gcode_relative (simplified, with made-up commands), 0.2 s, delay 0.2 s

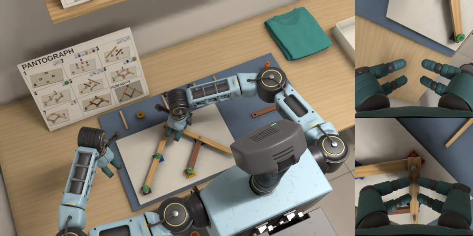R 436 78 872, -1 0 -100, 66 -75 0, 10, tips 19 -12 109, 19 14 109, -19 13 109, -19 -12 109. L 379 375 959, 0 0 -100, -91 -40 0, 24, tips 19 20 109, 19 -20 109, -19 -20 109, -19 20 109. Base. Camera -139 309 2242, 41 -16 -90, -39 -92 -1

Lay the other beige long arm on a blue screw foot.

T1 G91 G1 X-1.6 Y-15.3 Z5.9 A0.0 B0.0 C2.1 S28.6
T1 M100 (thumb) 0.0 -4.9 0.0
T1 M100 (index) 0.0 4.5 0.0
T1 M100 (middle) 0.0 4.5 0.0
T1 M100 (ring) 0.0 -5.9 0.0
T2 G91 G1 X8.5 Y6.4 Z-2.4 A0.0 B0.0 C0.0 S24.4
